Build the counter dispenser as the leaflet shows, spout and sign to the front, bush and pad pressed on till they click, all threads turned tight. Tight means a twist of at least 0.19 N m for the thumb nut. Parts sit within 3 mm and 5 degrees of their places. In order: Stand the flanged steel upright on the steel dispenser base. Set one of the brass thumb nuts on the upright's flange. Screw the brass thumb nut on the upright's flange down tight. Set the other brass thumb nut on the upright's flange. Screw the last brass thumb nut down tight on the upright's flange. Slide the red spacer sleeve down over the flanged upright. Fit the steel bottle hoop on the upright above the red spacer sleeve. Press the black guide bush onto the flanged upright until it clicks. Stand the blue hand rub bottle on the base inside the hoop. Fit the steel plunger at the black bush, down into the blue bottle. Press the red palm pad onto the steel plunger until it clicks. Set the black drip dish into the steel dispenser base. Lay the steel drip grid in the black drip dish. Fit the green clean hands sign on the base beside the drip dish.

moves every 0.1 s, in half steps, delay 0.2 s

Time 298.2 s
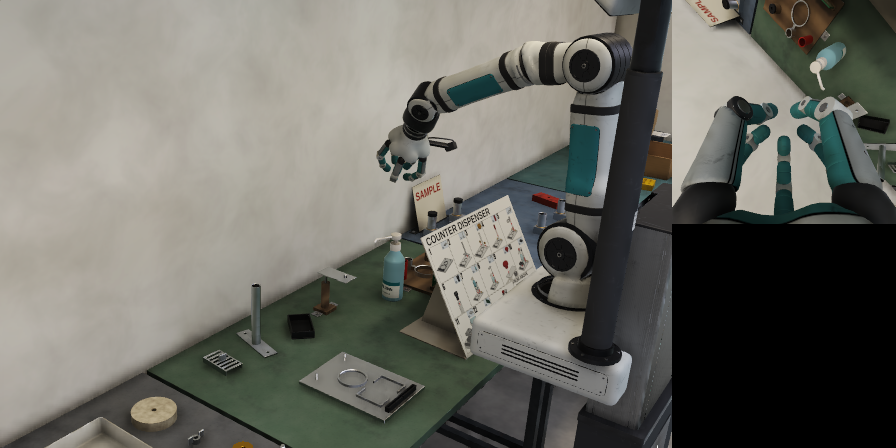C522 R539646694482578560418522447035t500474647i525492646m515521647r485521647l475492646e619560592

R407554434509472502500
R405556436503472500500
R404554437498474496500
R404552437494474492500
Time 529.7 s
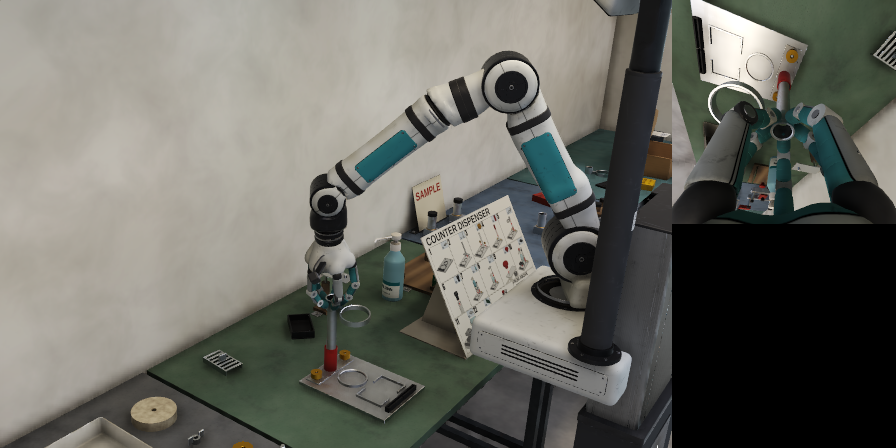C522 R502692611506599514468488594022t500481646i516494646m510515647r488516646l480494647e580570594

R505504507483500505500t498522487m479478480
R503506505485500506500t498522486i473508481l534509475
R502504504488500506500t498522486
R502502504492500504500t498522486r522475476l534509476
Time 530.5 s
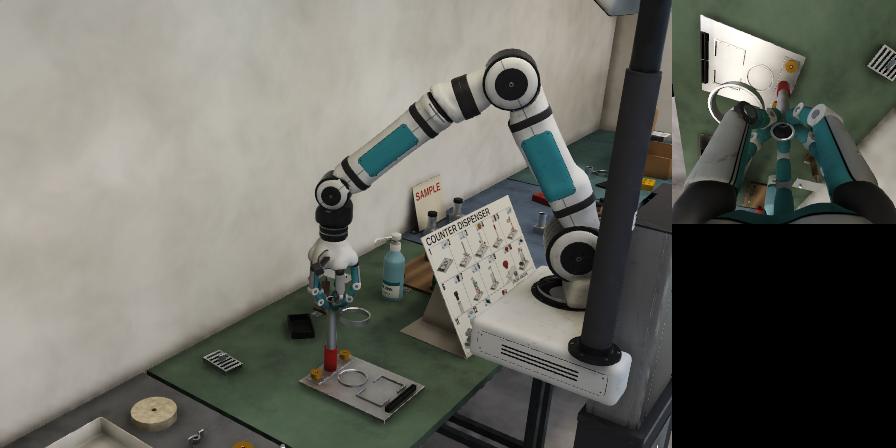C522 R502693612501600500468500595022t500481646i516495646m510515647r488516646l480494647e582569597

R502502501t498522487
R502520501t498522487
R502542501t498522486r523474475
R502562501t498522486l533509476
R502572501t498522486l534509476
R502568501t498522486
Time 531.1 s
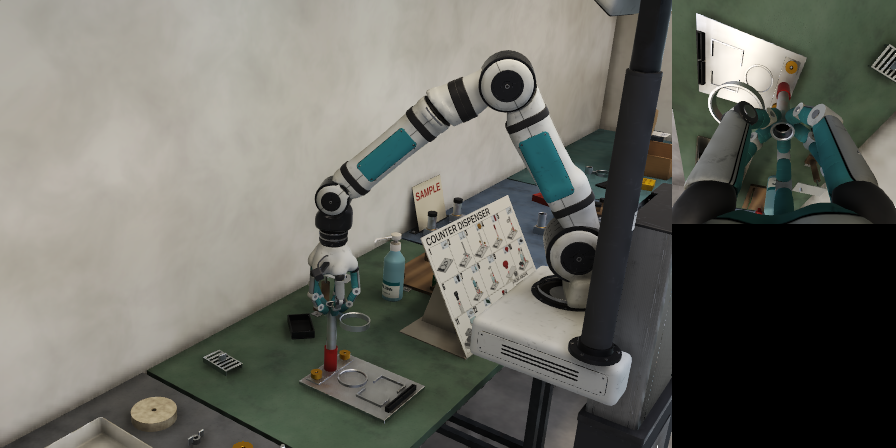C522 R503698612501600500468500595022t500481646i516495646m510515647r488516646l480494647e579570598

R502552501t498522486
R502536501t498522486i474507482
R502528501t498522486
R502516501t498522486
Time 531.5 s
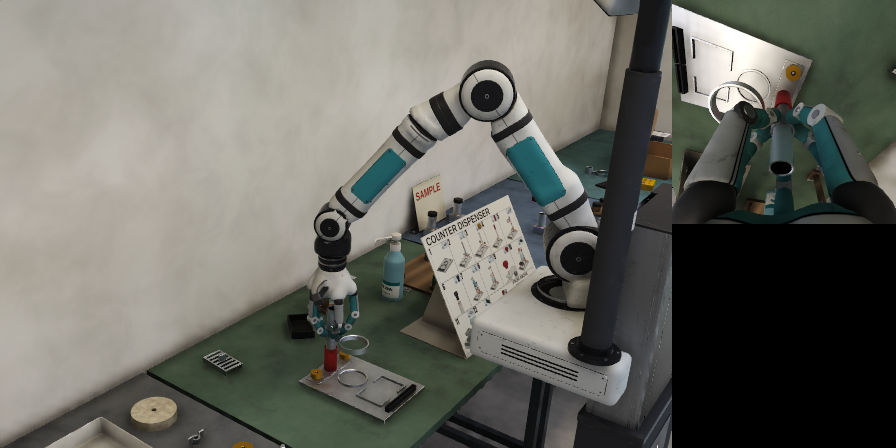C522 R502711612501600500468500595022t500481646i516495646m510515647r488516646l480494647e571575599

Rt498522486
R502500501t497522486
Rt497522486
Rt498519489i477507485m482480484r520477480l529507480
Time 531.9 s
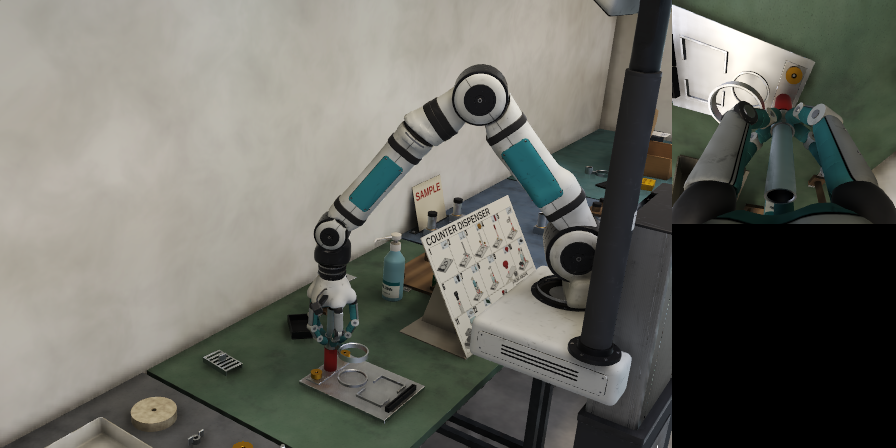C522 R502715612501600500468500595022t500481646i516494646m510515647r488516646l480494647e569577600

Rt499508496i490503495m492492494r509490493l513503493
Rt500499500i499500500m499500500r501500500l500500501
Ri500500499m500501500r500501500l499500500
Ri500500499
Rt500500499i500500499m500501499r500500499l500500499
Rt500499499i502500499m501502499r499501499l499500499
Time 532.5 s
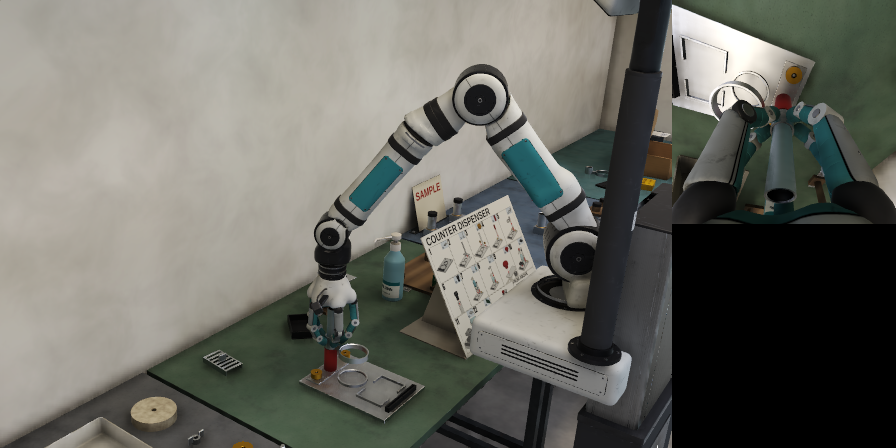C522 R502715612501600500468500595026t500479647i518494646m512516647r487517647l478493648e569577600

Rt500495499i507498500m504506499r497505499l496498499
Rt500493500i508498500r497505500l495498499
R503502500t500495500i506498500r498503500l497499499
Rt500499500i502499500l499500500
Rt500501500
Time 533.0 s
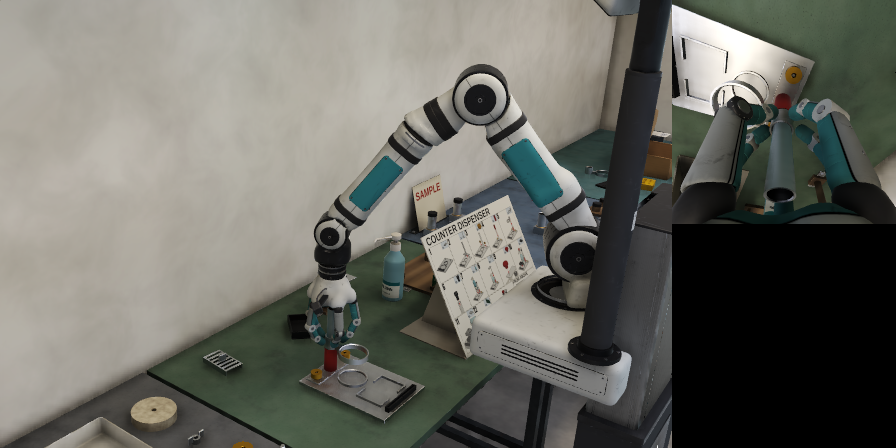C522 R502715612501600500468500595035t500474646i523492646m514520646r485521646l475492646e569577600

Ri500500501m500500501
Rl501500500
hold
R502498501
R502484501
R502464501
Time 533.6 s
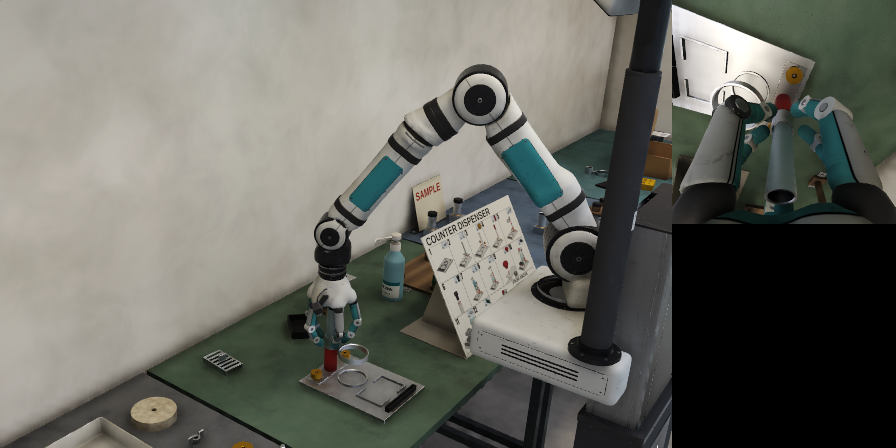C522 R503715612501600500468500595038t500473646i526491647m516522647r484522646l474491646e569577600

R503440500
R503420500
R503416500
R502422501
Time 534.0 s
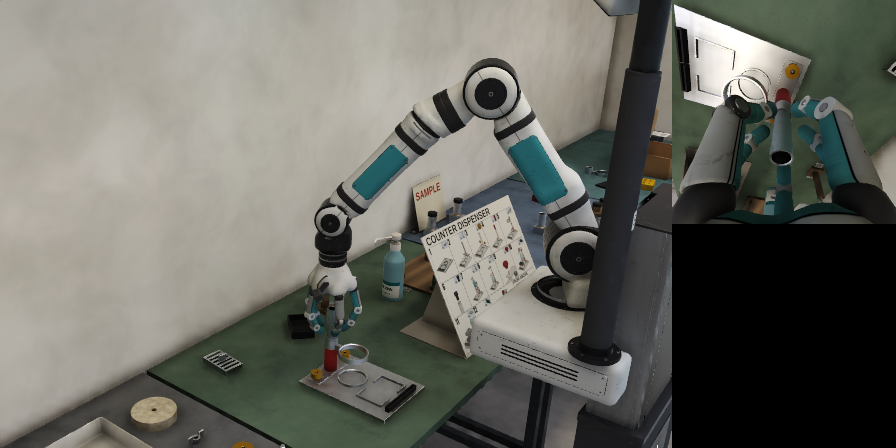C522 R502706612501600500468500595038t500473646i526491647m516522647r484522646l474491646e573574599

R502438501
R502456501
R502476501
hold
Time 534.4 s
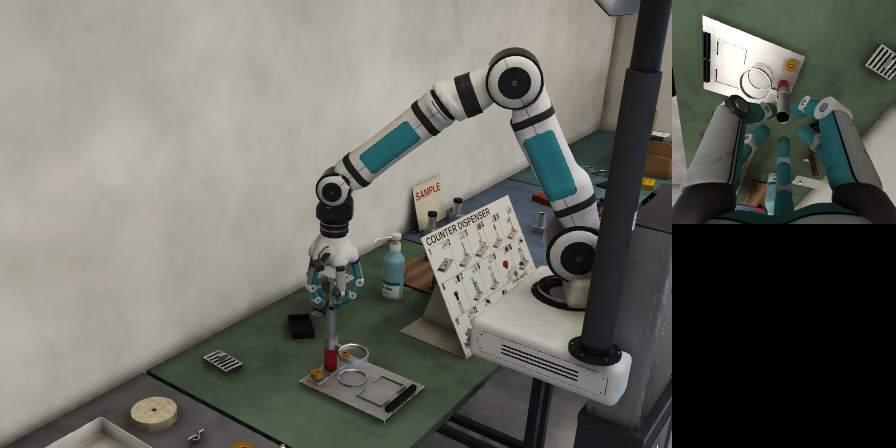C522 R503690612500600500468500595038t500473646i526491647m516522647r484522646l474491646e583568597

hold
hold
hold
B502494500
B506482500
